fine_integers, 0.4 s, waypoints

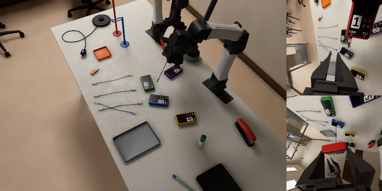R 224 -5 268, 58 49 -66, -81 42 -40, 64. L 331 114 310, 34 -46 -82, -74 41 -54, 18. Camera 931 793 1178, -33 -49 -80, -82 58 -1
22406,-532,26843,-13520,18471,710,6448,33131,11367,30990,-13881,25692,-9133,1796

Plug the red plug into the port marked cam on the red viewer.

19304,12293,28285,-16482,17226,4750,5446,33488,25035,31871,-17939,21195,-8660,1796
